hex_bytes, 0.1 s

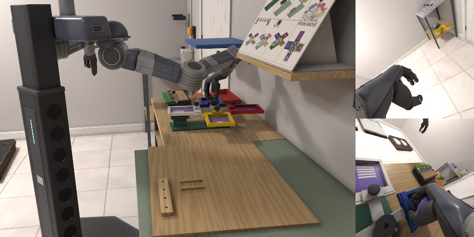R 154 409 1585, 0 100 0, -62 0 79, 19, tips 15 30 124, 24 64 125, 6 64 125, -10 40 66, -21 39 59. L -508 363 2060, 0 100 -1, 23 -1 -97, 34, tips 15 -22 124, 24 -71 125, 6 -71 125, -10 -41 66, -21 -39 60. Base. Camera 517, -1 31 95, 100 2 0

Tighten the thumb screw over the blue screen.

7FE8008077FE7FEA21F897F37D081E80481B8138018198158008008007FF8007EE8047FF801800800800A4E800800800800800800800800800800800800800800800800800800
